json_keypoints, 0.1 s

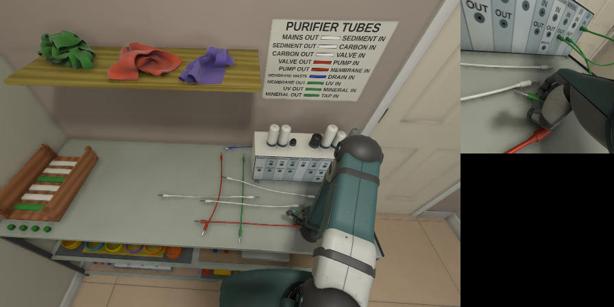R 460 -127 795, 29 24 -93, 67 -74 2, 1, tips 19 35 105, 19 59 107, 6 43 73. Base. Head 2 48. Camera 18 176 1710, 67 2 -74, 4 -100 0
{"arm": {"points": [425.6, -156.3, 906.2, 453.3, -119.5, 794.8, 467.6, -135.3, 795.2], "thumb": [18.8, 34.7, 105.3], "index": [19.0, 58.6, 107.0], "middle": [6.2, 43.5, 73.2]}, "base": [0.0, 0.0, 0.000], "head": [0.036, 0.839]}

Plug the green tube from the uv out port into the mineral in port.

{"arm": {"points": [426.1, -155.7, 903.4, 453.9, -119.6, 791.9, 467.3, -134.4, 792.2], "thumb": [20.7, 54.7, 93.3], "index": [23.0, 39.6, 95.0], "middle": [6.3, 43.3, 71.1]}}
